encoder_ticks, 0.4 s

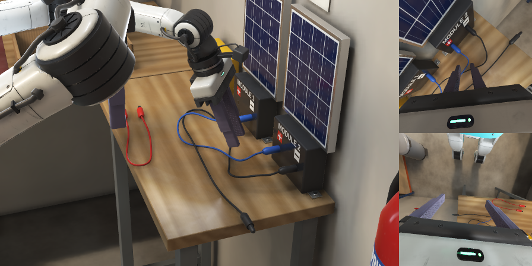R joints 121 12 -88 91 -60 98 -98, 373 3 285, 0 0 -100, 0 100 0, 128. L joints 89 28 -90 71 -100 71 8, 651 156 84, 33 -10 -94, -57 -81 -12, 30. Torso joints 362. Camera 260 -918 767, 24 83 -51, 96 -27 1
3420,2187,1052,3088,1369,3159,932,128,3058,2371,1026,2860,906,2859,2142,30,362

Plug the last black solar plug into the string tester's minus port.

3420,2187,1053,3088,1369,3159,932,128,3046,2270,1055,2760,1013,2914,1816,30,362
